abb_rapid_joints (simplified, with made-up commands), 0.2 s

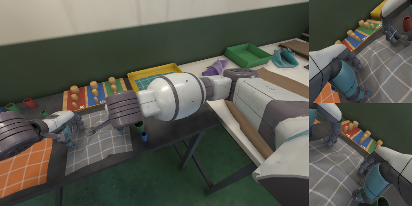R joints 87 45 -74 137 29 -99 84, 564 -75 36, 0 0 -100, 100 -7 0, 54, tips 21 21 153, 30 95 154, 6 95 154. L joints 99 54 -84 130 43 -66 58, 610 93 34, -1 -1 -100, -91 41 0, 61, tips 21 -17 153, 30 -99 155, 6 -98 155. Torso joints 383. Head -32 49. Camera 219 -41 530, 56 -35 -75, -52 -85 0
T_ROB_R: MoveAbsJ [86.8,44.5,-73.8,137.2,29.3,-99.3,84.0], v10, fine, tool0;
T_ROB_R: g_MoveTo 53.6;
T_ROB_R: Set_thumb [21.4,20.5,153.3];
T_ROB_R: Set_index [29.9,94.5,154.4];
T_ROB_R: Set_middle [5.7,94.6,154.3];
T_ROB_L: MoveAbsJ [99.1,54.5,-83.8,130.2,42.7,-66.4,57.6], v10, fine, tool0;
T_ROB_L: g_MoveTo 61.0;
T_ROB_L: Set_thumb [21.3,-17.0,153.3];
T_ROB_L: Set_index [29.5,-98.6,154.8];
T_ROB_L: Set_middle [5.8,-98.4,154.9];
Set_torso [382.6];
Set_head [-31.5,48.7];

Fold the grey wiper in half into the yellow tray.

T_ROB_R: MoveAbsJ [86.1,44.5,-74.2,136.9,28.4,-98.9,84.0], v40, fine, tool0;
T_ROB_R: g_MoveTo 53.8;
T_ROB_R: Set_thumb [21.6,20.6,153.3];
T_ROB_R: Set_index [30.2,94.5,154.5];
T_ROB_R: Set_middle [5.9,94.7,154.4];
T_ROB_L: MoveAbsJ [98.4,54.4,-83.9,129.9,41.8,-66.0,57.7], v40, fine, tool0;
T_ROB_L: g_MoveTo 60.9;
T_ROB_L: Set_thumb [21.2,-17.3,153.3];
T_ROB_L: Set_index [29.5,-98.8,154.8];
T_ROB_L: Set_middle [5.8,-98.2,154.9];
